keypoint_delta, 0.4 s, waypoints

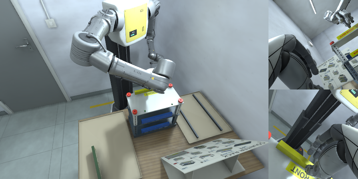R 73 565 594, 1 100 6, -35 -6 94, 23, tips 15 31 134, 26 70 136, 7 70 135, -11 43 71. L 241 709 901, 17 42 -89, -8 91 41, 19, tips 12 -8 134, 22 -42 120, 5 -43 116, -11 -41 115. Base. Camera 871, -2 71 71, 100 2 0

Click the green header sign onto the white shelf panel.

R365512412539493495514505468t500500500i500500500m500500500r500501500 L499500500499499499499499499t500500500i500500500m500500500r500500500 B500500500
